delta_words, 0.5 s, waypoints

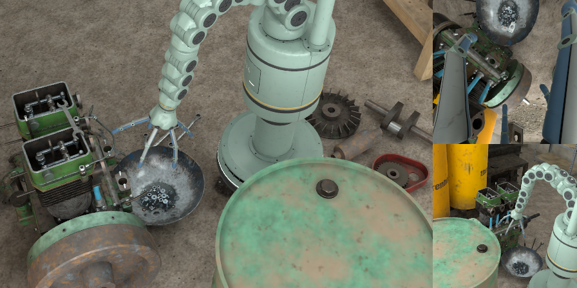R -165 1646 1272, -26 96 -10, 21 -4 -98, 182, tips 0 -100 191, 138 -45 165, 59 81 192, -59 81 191, -138 -45 165. Camera 2221, 2 79 62, 100 -3 0

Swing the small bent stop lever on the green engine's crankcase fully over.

R left 12 down 99 near 33 tipaway 2 ccw 12 tipleft 3t500500500m500500500r500500500l500500500
